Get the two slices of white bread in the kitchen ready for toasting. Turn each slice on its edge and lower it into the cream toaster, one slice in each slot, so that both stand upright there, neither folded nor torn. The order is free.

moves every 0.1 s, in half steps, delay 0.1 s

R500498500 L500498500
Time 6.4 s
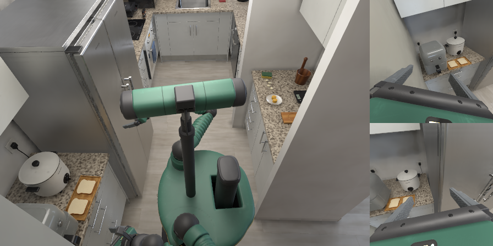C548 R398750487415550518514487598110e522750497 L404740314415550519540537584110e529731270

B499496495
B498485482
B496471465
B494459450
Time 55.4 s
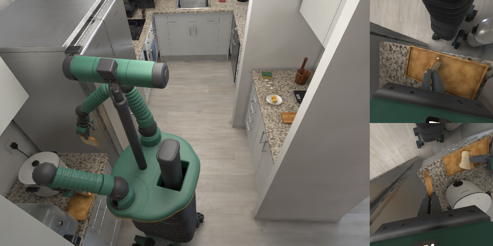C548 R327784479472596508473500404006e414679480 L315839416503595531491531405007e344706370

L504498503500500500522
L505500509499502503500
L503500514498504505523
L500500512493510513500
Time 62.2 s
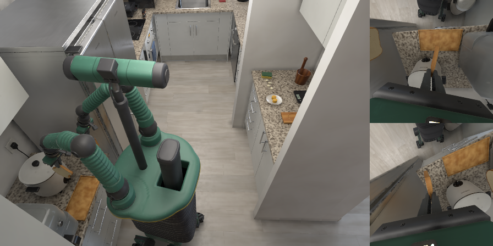C548 R327784479472596508473500404006e414679480 L305773423471595510468500405007e390678384

L496440500500494500500
L498450501500494500500
L500464500
L500474500500498500500
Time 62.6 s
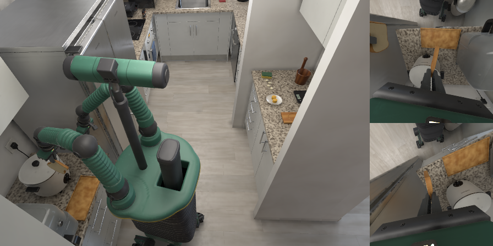C548 R327784479472596508473500404006e414679480 L304761424470595509472500404007e393678383

hold
L502494499
hold
hold
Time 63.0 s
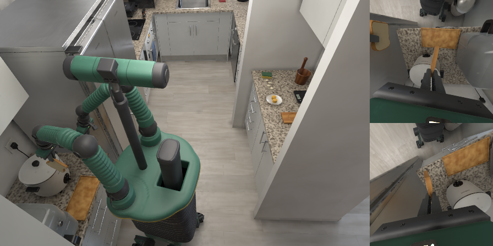C548 R327784479472596508473500404006e414679480 L304760423470595509472501404007e393678383

hold
hold
hold
hold
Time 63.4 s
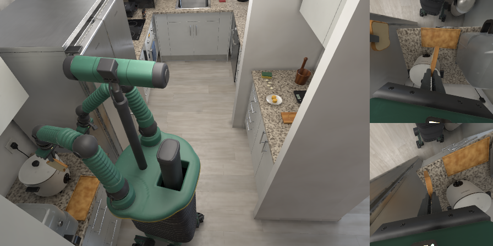C548 R327784479472596508473500404006e414679480 L304760423470595509472501404007e393678383

hold
hold
hold
hold
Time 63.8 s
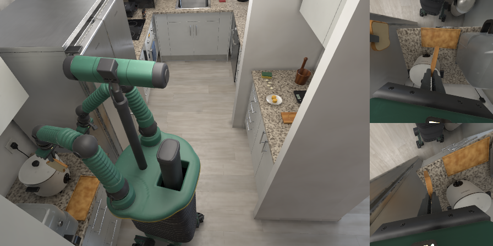C548 R327784479472596508473500404006e414679480 L304760423470595509472501404007e393678383

hold
hold
hold
hold
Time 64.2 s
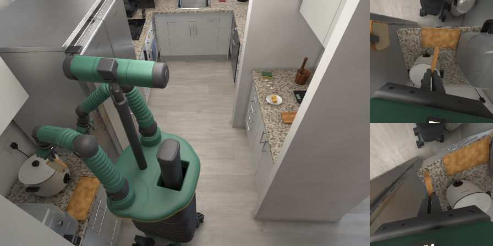C548 R327784479472596508473500404006e414679480 L304760423470595509472501404007e393678383

hold
hold
hold
B497497503
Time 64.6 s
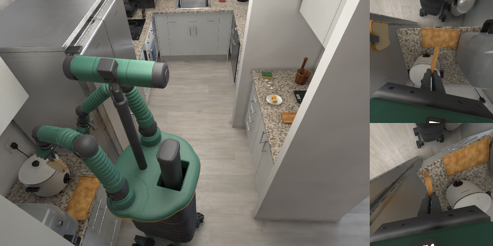C548 R327784479472596508473500404006e414679480 L304760423470595509472501404007e393678383

B494494507
B490491511
L509494504498500501500 B487488514
B484484518
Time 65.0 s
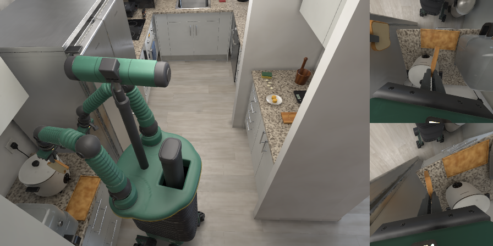C548 R329784478472596507476500403006e417679482 L308760421470595508475501403007e399678384

B481481522
B478479525
B475476529
B473473532
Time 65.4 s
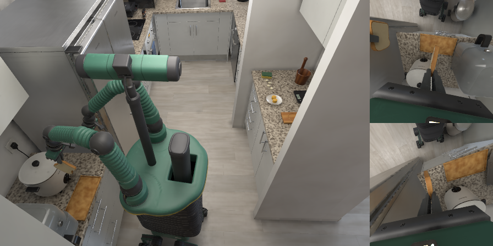C548 R336784477471596505482500402006e422679485 L318760419470595506482500402007e409678387

B470470535
B467467538
B464464541
B462462544
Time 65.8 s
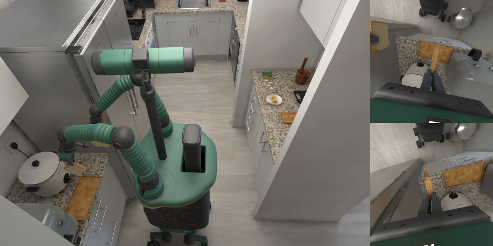C548 R349784475471596502495500400006e434679496 L338760416469595502494500400007e434678397

B461460547
B459457549
B456455551
B455454553
